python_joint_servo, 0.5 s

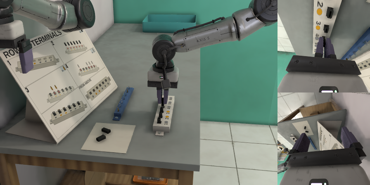R joints 22 -10 12 96 -15 -115 -14, 506 -246 265, 0 0 -100, 0 -100 0, 94. L joints 21 31 -89 104 22 -74 82, 212 100 54, 0 0 -100, 0 -100 0, 8. Torso joints 581. Camera 1155 193 519, -89 -16 -42, -17 99 -2
right.servo_j([0.382, -0.168, 0.210, 1.675, -0.255, -2.011, -0.247])
right.gripper.move(0.094)
left.servo_j([0.358, 0.543, -1.545, 1.809, 0.382, -1.292, 1.433])
left.gripper.move(0.008)
torso.move(0.581)

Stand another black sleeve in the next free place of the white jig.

left.servo_j([0.354, 0.539, -1.546, 1.791, 0.380, -1.277, 1.428])
left.gripper.move(0.000)
